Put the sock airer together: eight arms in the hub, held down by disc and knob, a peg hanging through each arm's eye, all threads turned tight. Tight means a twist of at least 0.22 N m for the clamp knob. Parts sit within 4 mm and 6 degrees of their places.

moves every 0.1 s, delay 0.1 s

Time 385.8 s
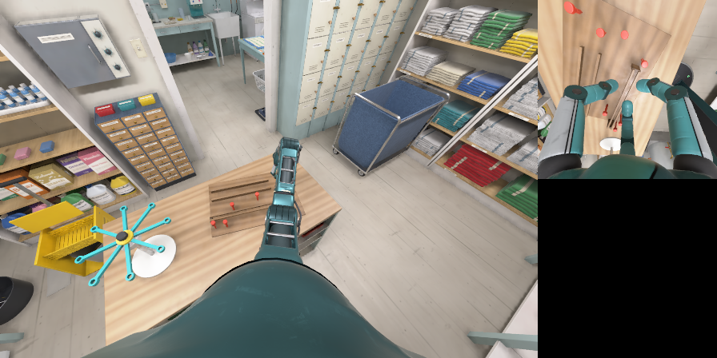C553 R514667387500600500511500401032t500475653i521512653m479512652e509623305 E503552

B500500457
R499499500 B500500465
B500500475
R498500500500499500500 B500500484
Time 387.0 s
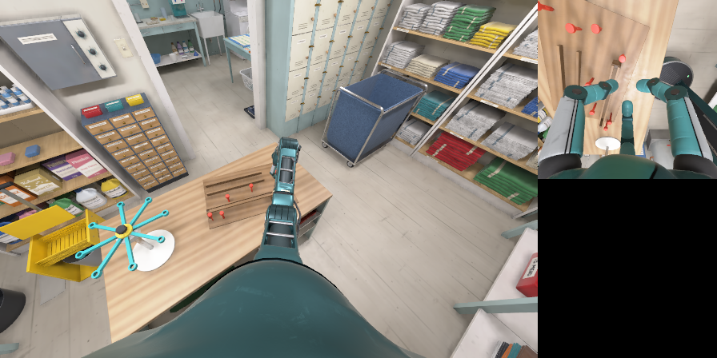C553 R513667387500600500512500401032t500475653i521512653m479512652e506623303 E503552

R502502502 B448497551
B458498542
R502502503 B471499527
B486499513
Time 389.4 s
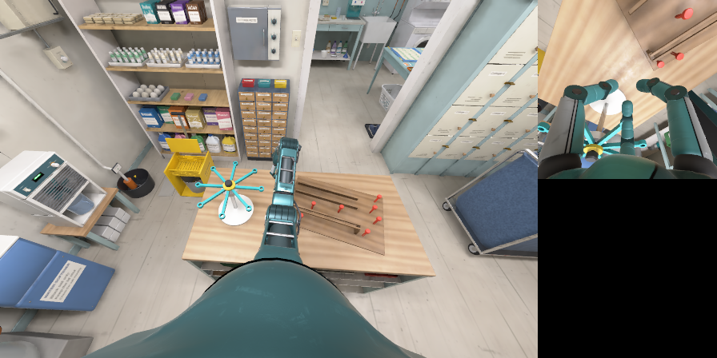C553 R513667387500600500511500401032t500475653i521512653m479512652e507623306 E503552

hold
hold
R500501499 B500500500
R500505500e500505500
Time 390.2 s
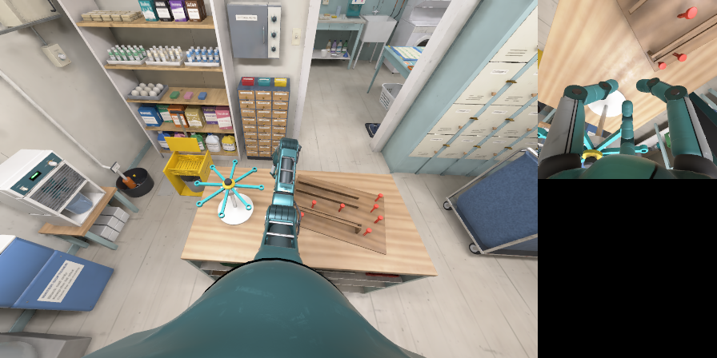C553 R514668387500600500511500401032t500475653i521512653m479512652e508624305 E503552

R500525500e500523499
R500521500e500522500
R500522500e500522500
R500522500e500522500
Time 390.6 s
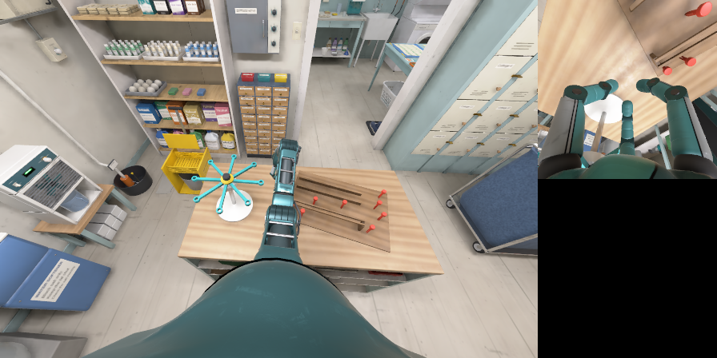C553 R513669387500600500511500401032t500475653i521512653m479512652e507624305 E503552

R500521500e500522500
R500521500e500522500
R500522500e500522500
R500522500e500522500
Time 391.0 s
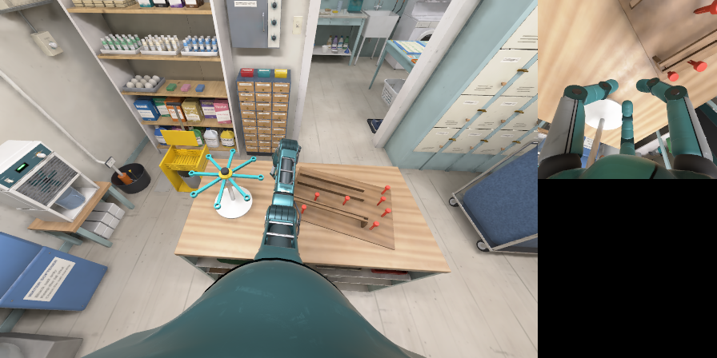C553 R513669387500600500511500401032t500475653i521512653m479512652e507624305 E503552

R500522499e500522500
R500521500e500521500
R500519500e500521500
R500514500e500520501
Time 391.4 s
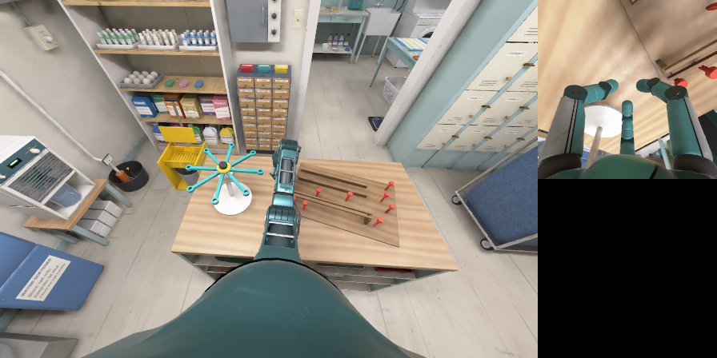C553 R513669387500600500511500401032t500475653i521512653m479512652e507624305 E503552

R500507500e500512501
hold
hold
hold
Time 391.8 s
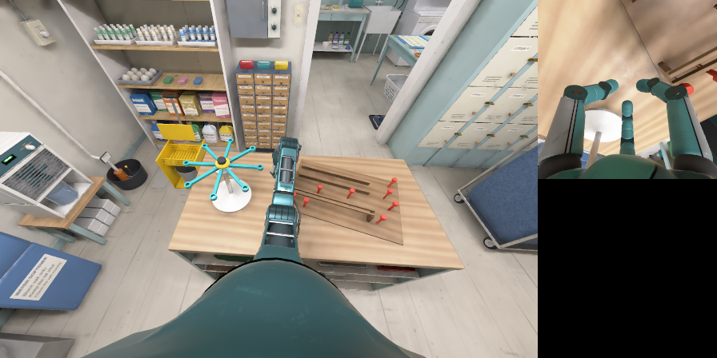C553 R513667387500600500511500401032t500475653i521512653m479512652e508623305 E503552

hold
R507500498
R516499496
R531497492
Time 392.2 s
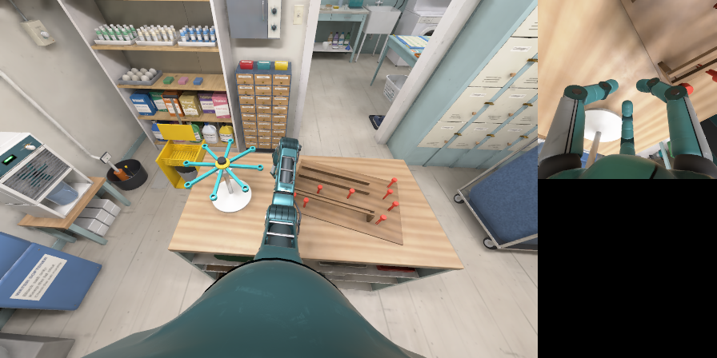C553 R515667386500600500512500401032t500475653i521512653m479512652e509623305 E503552

R544496489
R554494487500501500500
R560494485500503500500
R562494485500508500500
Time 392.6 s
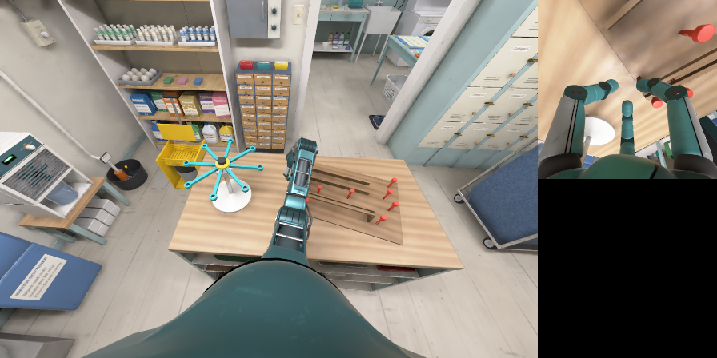C553 R532665382500600500511500401032t500475653i521512653m479512652e516623303 E503552

R562494484500514500500
R563494485500519500500
R563496485500521500500
R563497484500522499500
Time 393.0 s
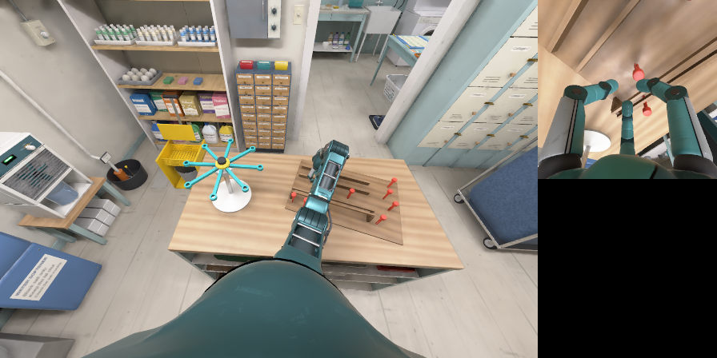C553 R558663376499600500492500400032t500475653i521512653m479512652e529621301 E503552

R562499484500521499500
R559502486500518499500
R553506487500514499500
R536511491500509499500
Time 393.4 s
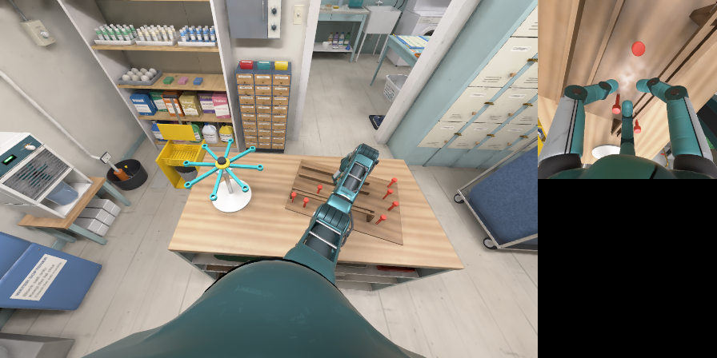C553 R585663370499600500463500407032t500475653i521512653m479512652e541614300 E503552

R519513495
R507511499500501499500
R502507501
hold
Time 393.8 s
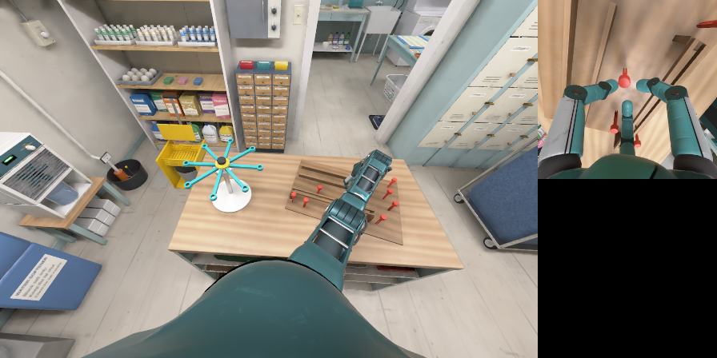C553 R596668367500600500455500411032t500475653i521512653m479512652e546609300 E503552

R499502500
hold
hold
hold
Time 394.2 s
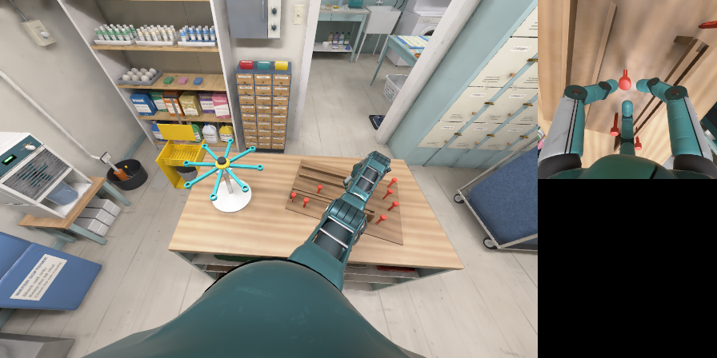C553 R595668367500600500455500411032t500475653i521512653m479512652e546609300 E503552

R501503502
R502507503
R501511503
R500514501
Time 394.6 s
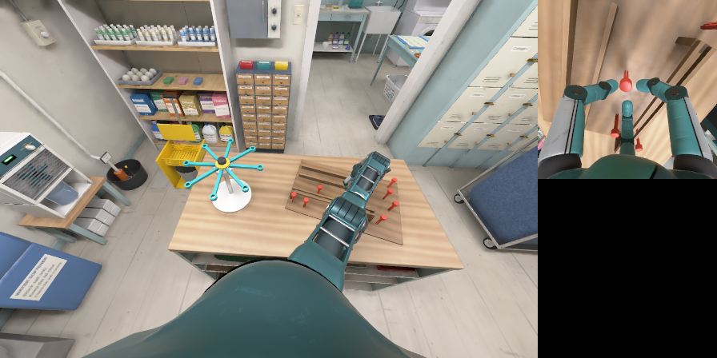C553 R596670368500600500455500411032t500475653i521512653m479512652e547607301 E503552

R500511500
R500506500
R500502500
R500501500
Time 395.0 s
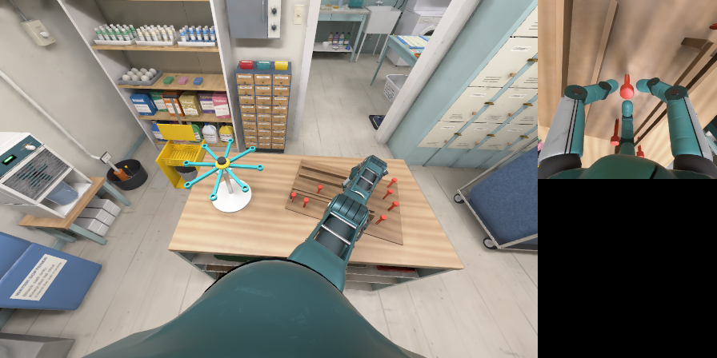C553 R596674368500600500455500411032t500475653i521512653m479512652e547606301 E503552

hold
hold
Rt500503500i497498500m502499500
Rt500505500i495497500m504497500
Rt500505500
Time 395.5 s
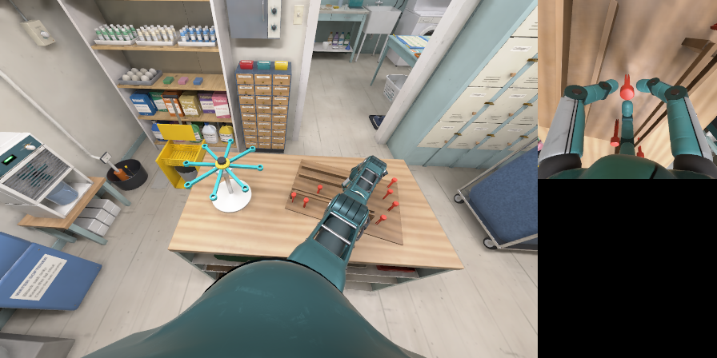C553 R596674368500600500455500411030t500477653i520511653m479512652e547605301 E503552

Rt500505500i495497500m504497500
Rt500505500i495497500m504497500
R500499500t500505500i495497500m504497500
R500497500t500501499i498499499m501499499
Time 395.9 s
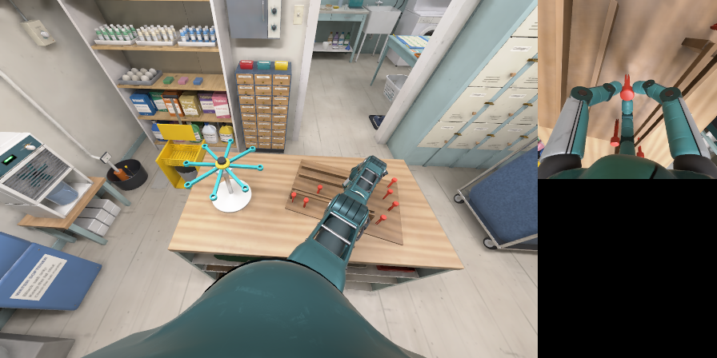C553 R596674368500600500455500411019t500483653i515509653m484510653e547605301 E503552

R500492500t500510494i486492491m514492492
R498481500t500520488i474485481m526485482
R494470500500498501500t500527484i467481474m533481475
R481458501500493501500t500525485i468482475
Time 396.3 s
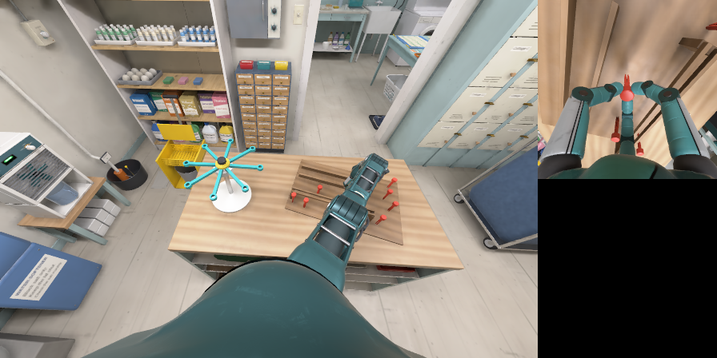C553 R595669368500600500456500410015t500484651i513507652m485509652e546608300 E503552

R467450501500488500500m531482476
R453452502500485500500
R444458503499482500500
R440463503499480501500
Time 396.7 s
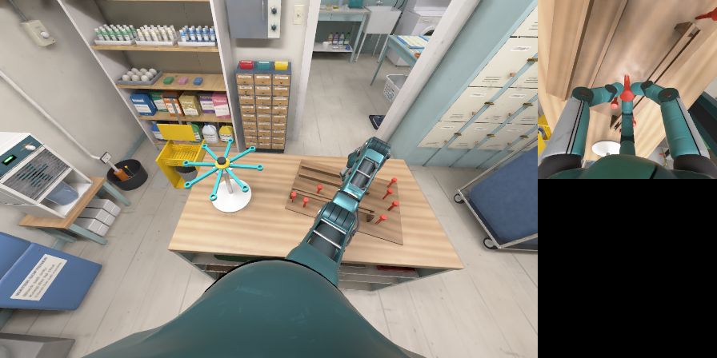C553 R580649369501600501472501404015t500485651i513507652m485509652e538615301 E503552

R438466504499479501500
R436470504499478501500
R435472504499477501500
R434473503501476500500
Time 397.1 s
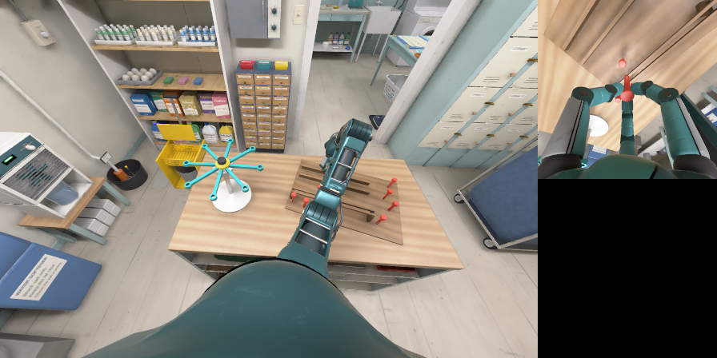C553 R557636370501600501499501400015t500485651i513507652m485509652e531616303 E503552

R434474504503476499500
R433476503505477499500
R432477503508477499500
R433479503508477499500
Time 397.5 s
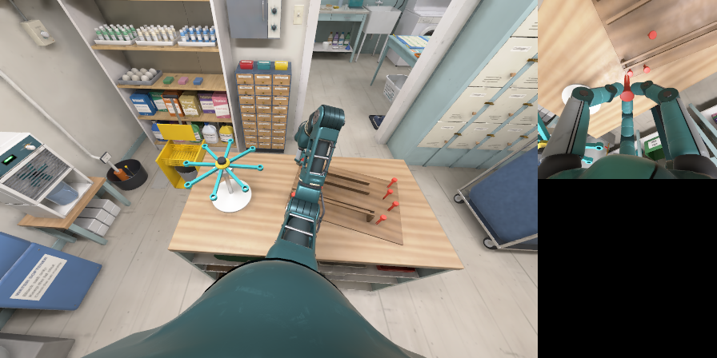C553 R526624371502600508537506407015t500485651i513507652m485509652e517617308 E503552

R432480503507478499500
R432480504505479499500
R433481504502481500500
R433482504500483501500
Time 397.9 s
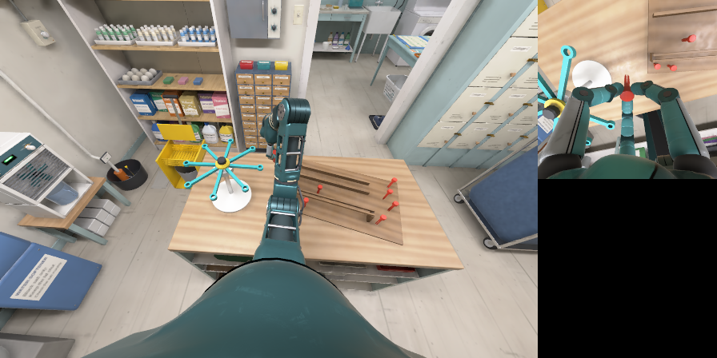C553 R497616373500598517564513424015t500485651i513507652m485509652e503614313 E503552

R432484503500485501500
R432485503499489501500
R432486504497494501500
R430487505493498500500
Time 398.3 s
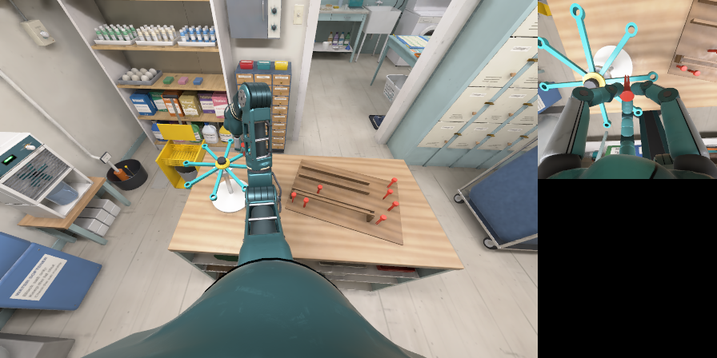C553 R472610374497599516577513437014t500485651i513507652m485509652e491609316 E503552

R430490505490500499500
R431493504491500498500
R431497504494500498500
R432503504497500499500
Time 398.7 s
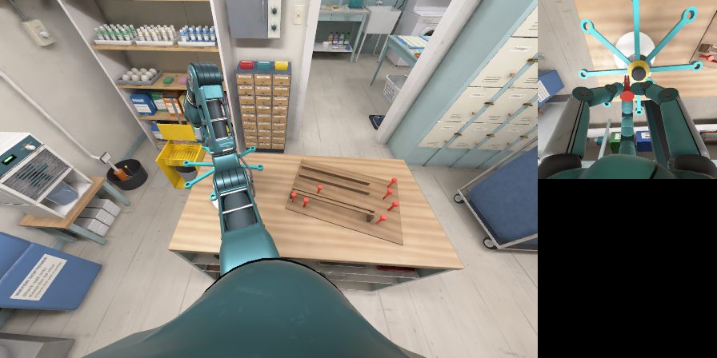C553 R442605375498600503578503437014t500485651i513507652m485509652e473595318 E503552

R438511503499500500500
R456518502
R476521502i469483475m532481475
R492517503
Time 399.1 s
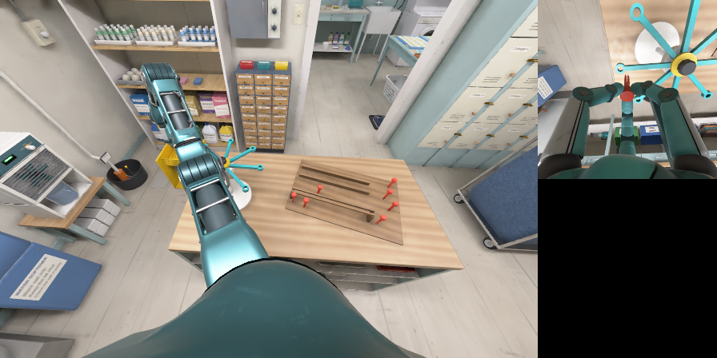C553 R416610376500600499578499438014t500485651i513507652m485509652e458584315 E503552

R499510502
hold
hold
hold
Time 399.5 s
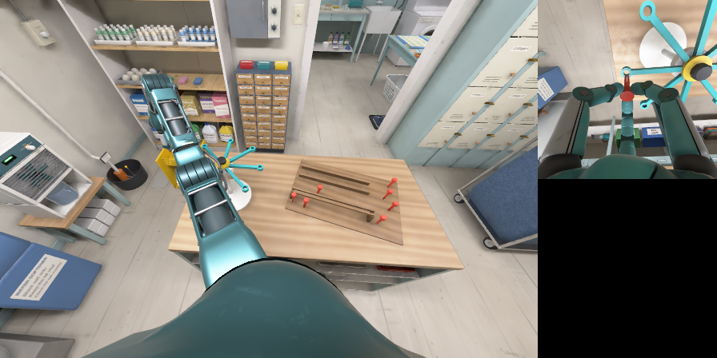C553 R414614376499600500578500438014t500485651i513507652m485509652e458586314 E503552

hold
hold
hold
hold
R500505500499500499500
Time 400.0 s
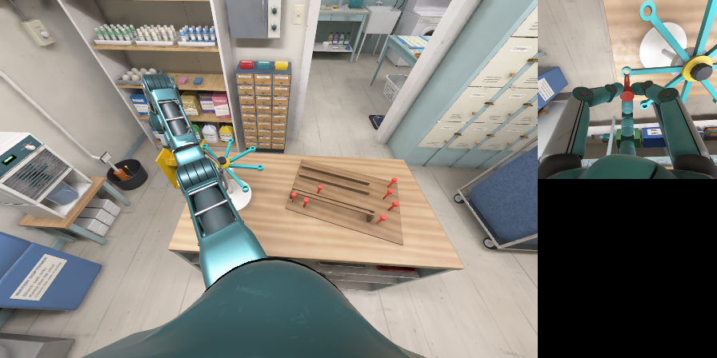C553 R414614376499600500578501438014t500485651i513507652m485509652e458586314 E503552

R499509501498500499500
R499512501498500499500
R500514501
R501521500
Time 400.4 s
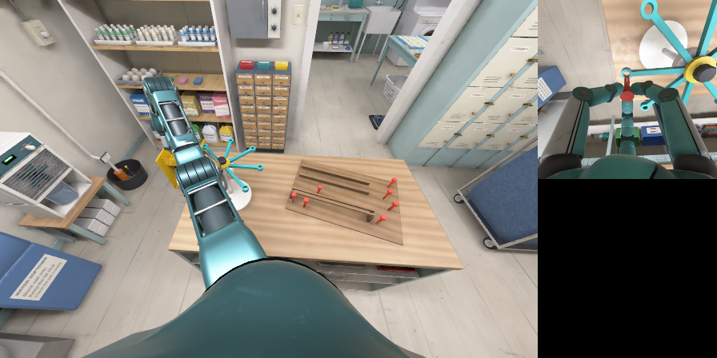C553 R414618377501600498578498437014t500485651i513507652m485509652e458586314 E503552

R500527499
R500529499
R500526498
R500518499
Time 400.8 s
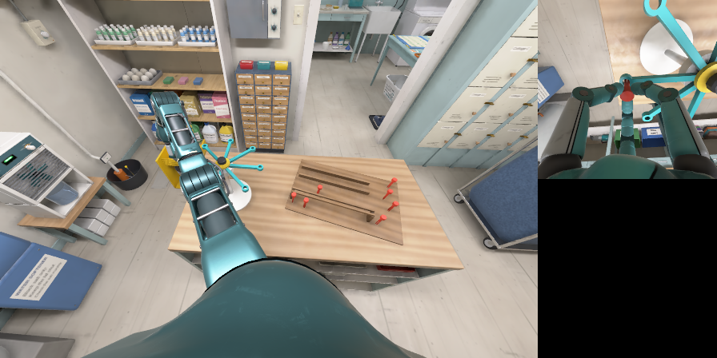C553 R414629376501600498578498437014t500485651i513507652m485509652e459593312 E503552

R500509500
R500503500
Ri469483476
Ri469483476
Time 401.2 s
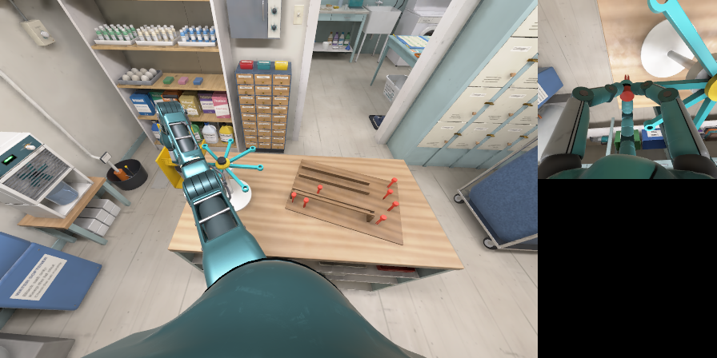C553 R414633376501600498578498437015t500485651i513507652m485509652e459594312 E503552

Ri469483476
Rt500519490i475487483m525485483
Rt500507497i491495495m509494495
Rt500499500i501500500m499500500
Rt500499500
Rt500498500i501501500m499501500
Ri502501500m499501500
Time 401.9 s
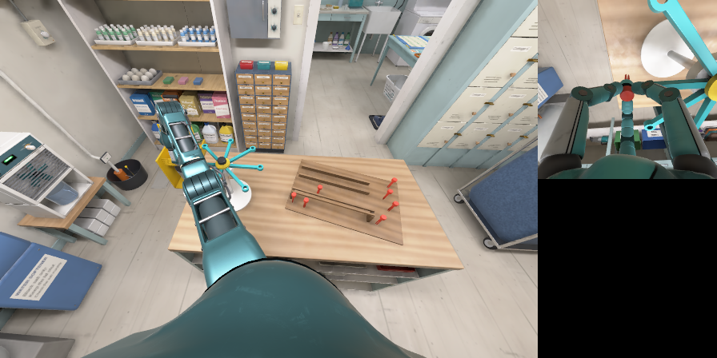C553 R414633376501600498578498437019t500482652i514508652m483510652e459594312 E503552

Rt500495500i506504500m496502500
R500497500t500494500i508505500m495503500
R501493500i508505500m496502500
R502484499i504502500m498501500
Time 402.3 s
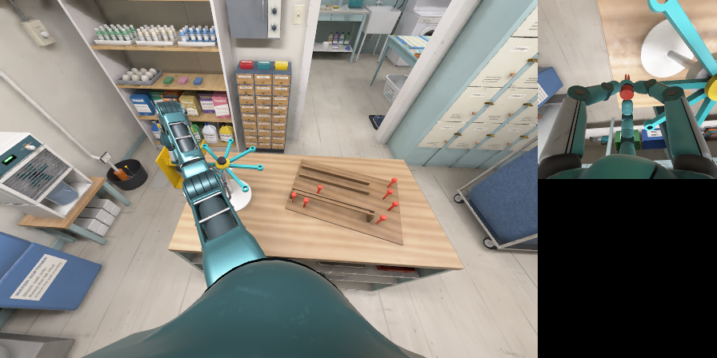C553 R414632376501600498578498438030t500477652i520512652m479512652e459594312 E503552

R506476497i501500500
R521473489
R538475481
R553484477501501501500
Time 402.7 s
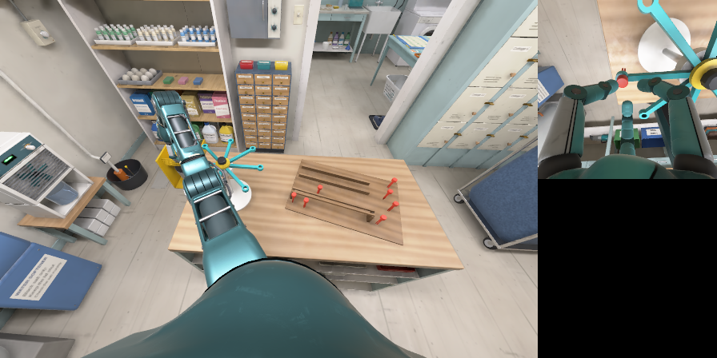C553 R418624374501600498578498437033t500476652i522513652m478513652e460595312 E503552

R562492476503502501500
R567501477506504502500
R567507480510505504500
R567511482510506503500
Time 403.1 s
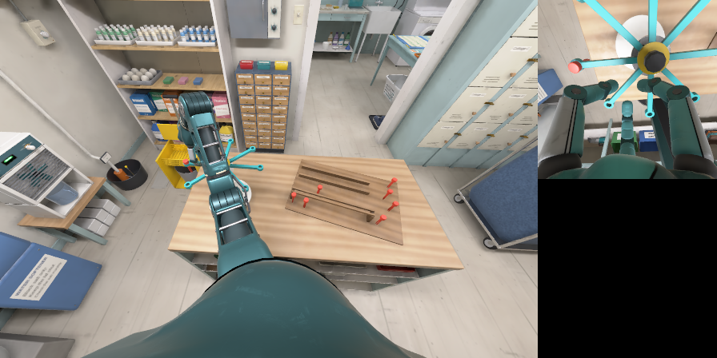C553 R446620364497600507575507434033t500476652i522513652m478513652e478617307 E503552

R567513485508506501500
R568516488505506499500
R568519491503507499500
R568521495500507498500
